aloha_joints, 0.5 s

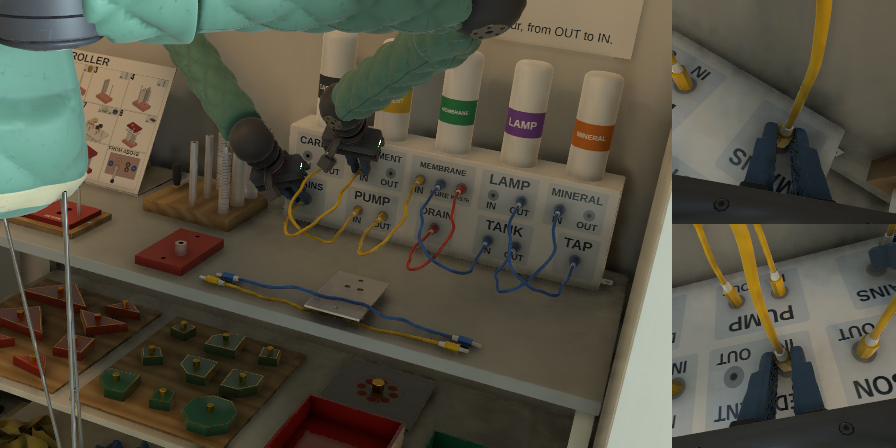R joints 94 13 -122 98 38 -40 83, 813 165 998, 54 38 -75, -58 81 -1, 13. L joints 85 47 -127 115 -164 65 -35, 740 266 903, 68 14 -72, -54 76 -36, 13. Torso joints 857. Base. Camera -171 -1197 1535, 53 77 -37, 84 -53 9
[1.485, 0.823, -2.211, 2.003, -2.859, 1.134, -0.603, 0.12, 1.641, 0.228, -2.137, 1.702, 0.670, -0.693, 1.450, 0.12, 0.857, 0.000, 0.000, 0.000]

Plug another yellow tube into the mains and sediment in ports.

[1.488, 0.828, -2.206, 1.965, -2.844, 1.098, -0.618, 0.00, 1.636, 0.200, -2.137, 1.647, 0.704, -0.671, 1.422, 0.00, 0.857, 0.000, 0.000, -0.001]
